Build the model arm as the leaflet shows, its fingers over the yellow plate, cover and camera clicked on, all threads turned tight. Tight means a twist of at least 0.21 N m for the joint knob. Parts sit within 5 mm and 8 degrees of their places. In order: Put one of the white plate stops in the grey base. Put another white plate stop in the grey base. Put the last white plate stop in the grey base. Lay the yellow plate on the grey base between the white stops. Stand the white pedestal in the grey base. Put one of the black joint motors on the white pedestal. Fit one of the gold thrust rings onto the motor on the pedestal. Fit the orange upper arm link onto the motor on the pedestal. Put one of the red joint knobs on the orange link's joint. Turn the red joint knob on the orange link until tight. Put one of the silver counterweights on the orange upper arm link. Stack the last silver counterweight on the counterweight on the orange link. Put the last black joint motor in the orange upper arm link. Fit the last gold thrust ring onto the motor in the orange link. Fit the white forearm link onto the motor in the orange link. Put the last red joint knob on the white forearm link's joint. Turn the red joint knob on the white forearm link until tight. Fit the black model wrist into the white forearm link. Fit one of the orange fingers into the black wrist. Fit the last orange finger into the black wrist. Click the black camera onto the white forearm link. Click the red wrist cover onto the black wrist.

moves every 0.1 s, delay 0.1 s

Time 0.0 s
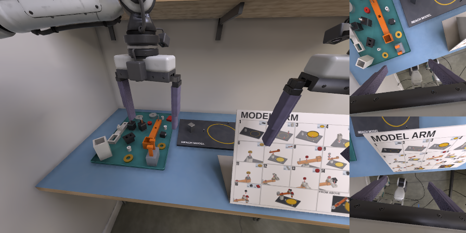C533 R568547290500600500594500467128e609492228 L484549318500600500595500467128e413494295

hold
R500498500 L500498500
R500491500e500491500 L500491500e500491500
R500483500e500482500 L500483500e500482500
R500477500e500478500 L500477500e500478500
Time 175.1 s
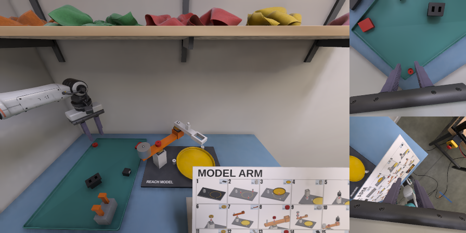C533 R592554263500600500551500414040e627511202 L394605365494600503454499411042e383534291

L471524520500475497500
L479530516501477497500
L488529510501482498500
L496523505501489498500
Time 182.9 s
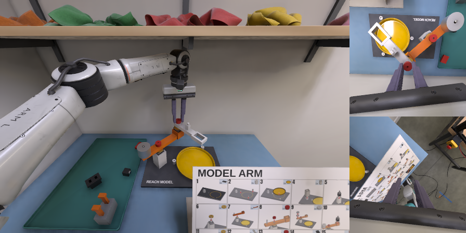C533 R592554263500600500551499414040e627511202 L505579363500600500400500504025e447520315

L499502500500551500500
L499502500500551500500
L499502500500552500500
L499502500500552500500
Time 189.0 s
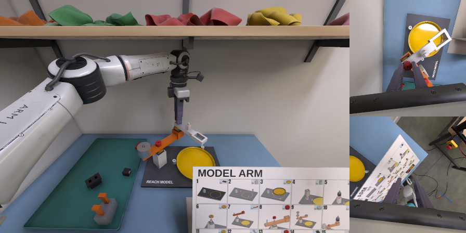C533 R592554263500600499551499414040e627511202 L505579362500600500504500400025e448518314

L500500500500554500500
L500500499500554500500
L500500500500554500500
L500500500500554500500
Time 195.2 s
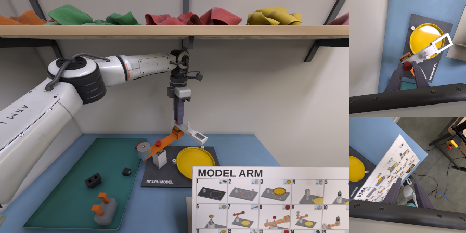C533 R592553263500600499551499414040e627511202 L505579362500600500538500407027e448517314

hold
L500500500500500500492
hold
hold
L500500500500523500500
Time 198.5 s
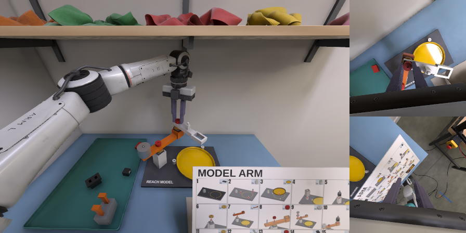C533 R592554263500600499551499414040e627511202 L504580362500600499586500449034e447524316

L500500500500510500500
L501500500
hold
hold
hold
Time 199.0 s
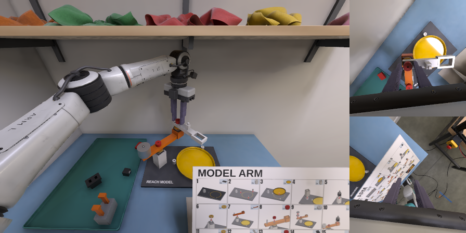C533 R592554263500600499551499414040e627511202 L505580362500600500576500434037e447525316

L500500500500477500500
L500500500500454500500
L500500500500447500500
L500500500500446500500
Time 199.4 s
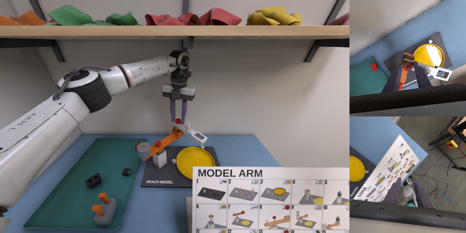C533 R592554263500600499551499414040e627511202 L505580362500600500599500484037e447524316

L500500500500446500500
L500500500500446500500
L500500500500446500500
L500500500500447500500
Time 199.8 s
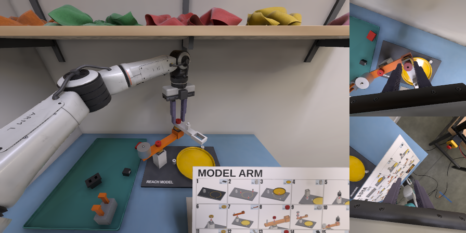C533 R592554263500600499551499414040e627511202 L505580362500600500584500554037e447524316

L500500500500447500500
L500500500500446500500
L500500500500446500500
L500500500500446500500e500495499
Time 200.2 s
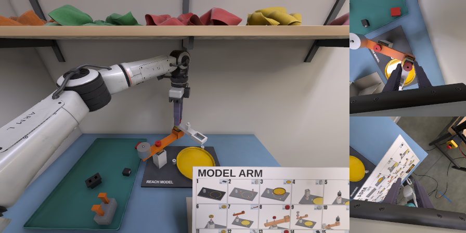C533 R592554263500600499551499414040e627511202 L505580362500600499517501599037e447523316

L500500500501446500500
L500500500501447500500
L500500500500447500500
L500500500500446500500
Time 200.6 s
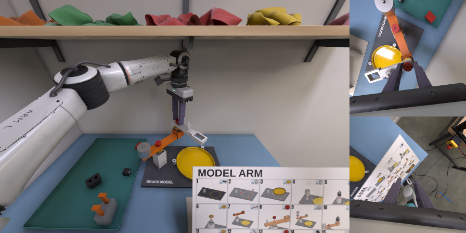C533 R592554263500600499551499414040e627511202 L505580362500600500439500579037e447522315

L500500500500446500500
L500500500500446500500
L500500500500446500500
L500500500500447500500
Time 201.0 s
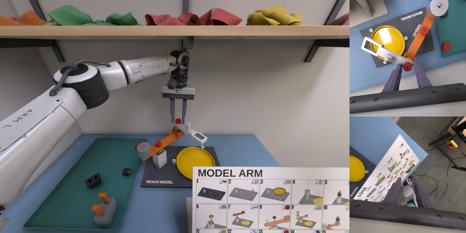C533 R592554263500600499551499414040e627511202 L505580362500600500400500508037e447521315

L500500500500447500500
L500500500500446500500e500493498
L500500500500446500500
L500499500500446500500
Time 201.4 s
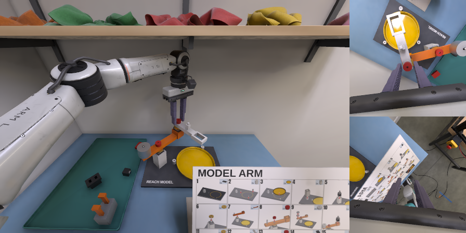C533 R592554263500600499551499414040e627511202 L505580362500600500427500432037e447519314

L500499500500446501500
L500500500500446501482
L500501500500447500500
L500500500500451500500
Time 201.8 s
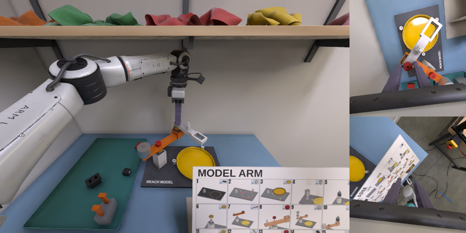C533 R592554263500600499551499414040e627511202 L505580362500600500511500401037e448517314

L500500500500469500500
hold
hold
L500499500500500500500
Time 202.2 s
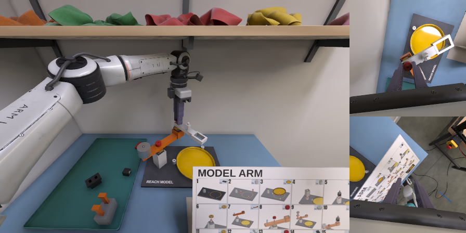C533 R592554263500600499551499414040e627511202 L505580362500600500538500407026e448517314

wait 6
L500499500500523500500
L500499500500546500500
L500499500500553499500
L500499500500554499500
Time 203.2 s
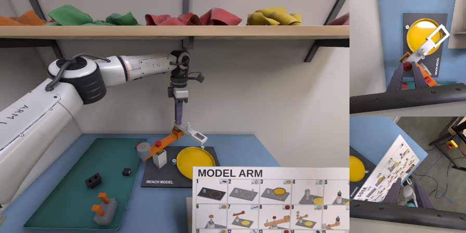C533 R592554263500600499551499414040e627511202 L504580362500600500504500400026e448517314

L500500500500554500500
L500500500500554500500
L500500500500554500500
L500500500500553500500
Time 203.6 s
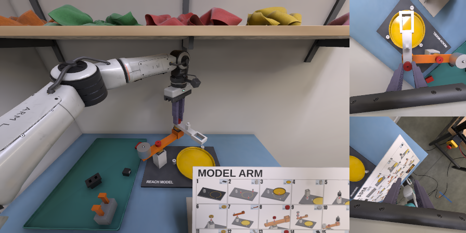C533 R592554263500600499551499414040e627511202 L504580362500600500429500430025e447519314

L500500500500553500500
L500500500500554500500
L500500500500554499500
L500500500500554499500
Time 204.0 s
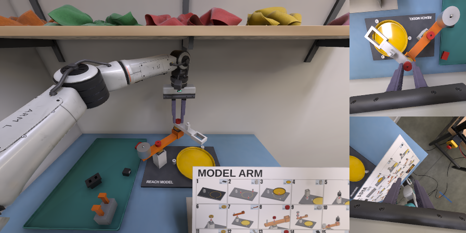C533 R592554263500600499551499414040e627511202 L504580362499600500400499505025e448521315

L500500500500554499500
L500500500500554500500
L500500499500554500500
L500499499500554499500
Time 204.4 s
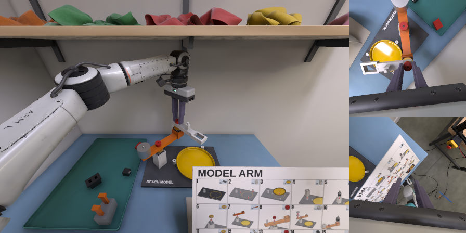C533 R592554263500600499551499414040e627511202 L504580363500600500436500577025e447522315

L500500500499554499500e500499500
L500500500499554500500
L500499500500554500500
L499499500500554500500
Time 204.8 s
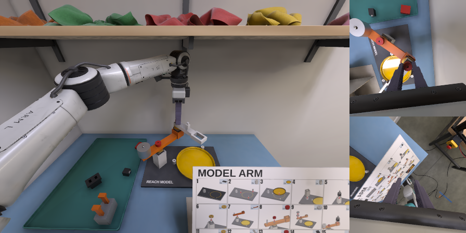C533 R592554263500600499551499414040e627511202 L505580362500600500525500597025e447523315

L499499500499553500500
L500499500499553500500
L500499500500554500500
L500499500500554500500
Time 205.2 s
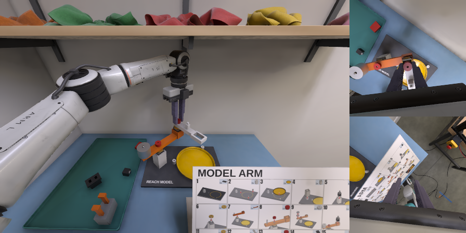C533 R592554263500600499551499414040e627511202 L505580362500600500582500557025e447524316

L500499500500554500500
L500499500500554500512
L500499500500554500500
L500499500500550500500
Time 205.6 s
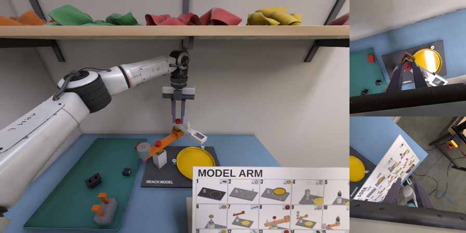C533 R592554263500600499551499414040e627511202 L504580362500600500597500477025e447525316

L500499500500531500500
L500501500
L500501500500501500500
hold
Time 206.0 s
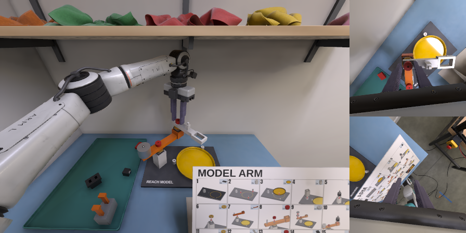C533 R592554263500600499551499414040e627511202 L504580362500600500575500434037e447525316

hold
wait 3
L500501500
hold
hold
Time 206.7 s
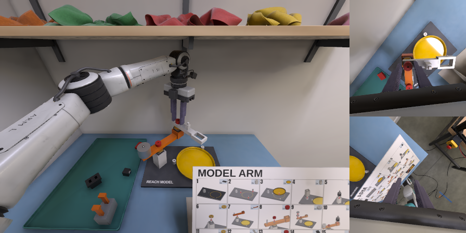C533 R592554263500600499551499414040e627511202 L504580362500600500576500435037e447525316

hold
L500500500500479500500
L500500500500457500500
L500500500500450500500
L500500500500449500500
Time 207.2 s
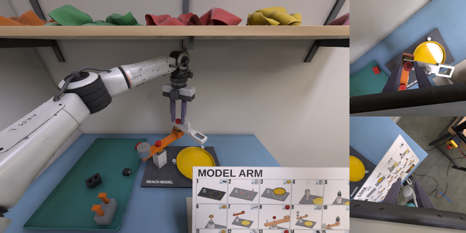C533 R592554263500600499551499414040e627511202 L504580362500600500593500462037e447525316

L500499500500449500500e500495499
L501499500500449500500
L500500500500449500500
L500501499500450500500
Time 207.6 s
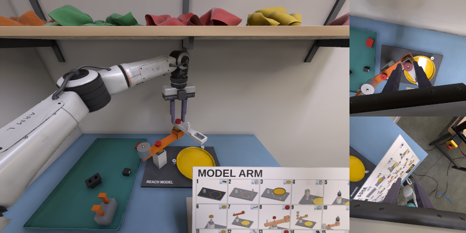C533 R592554263500600500551499414040e627511202 L504580363500600500592500539037e447524316

L500500500500450500500
L500500500500449500500
L500500500500449500500
L500500500500449500500
